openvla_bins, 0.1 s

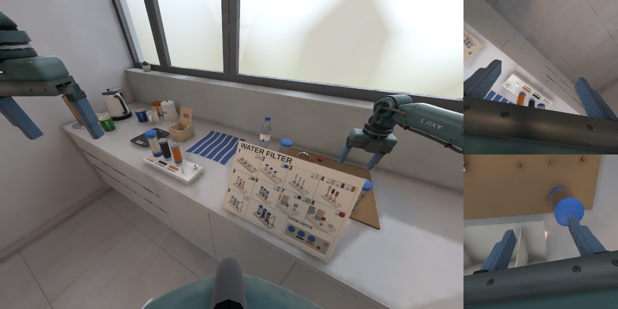R 451 30 562, 1 79 61, 93 22 -29, 78. L -321 -44 296, 0 79 62, -100 1 -1, 110. Base. Camera 602, 0 -79 -62

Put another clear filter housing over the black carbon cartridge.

128 128 128 128 128 128 180 128 128 128 128 128 128 255 128 128 127
